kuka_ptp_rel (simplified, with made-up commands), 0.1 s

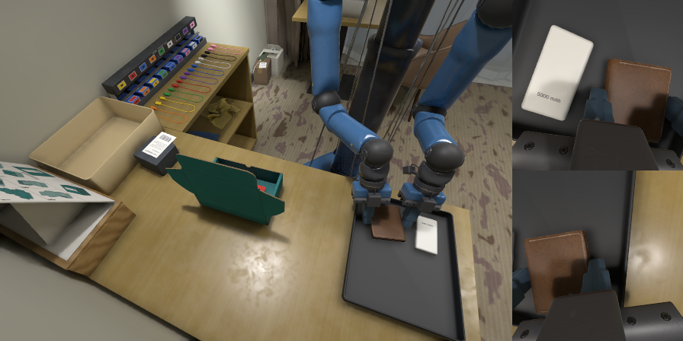R joints -47 17 93 -3 -86 20, 462 174 842, 32 27 -91, 46 -88 -9, 0. L joints 10 -15 130 0 -90 14, 413 275 841, 41 8 -91, 39 -92 9, 0. Torso joints 641. Base. Camera 874 109 1543, -45 -38 -81, -56 82 -8

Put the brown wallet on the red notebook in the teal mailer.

L: GRIP(0.5)
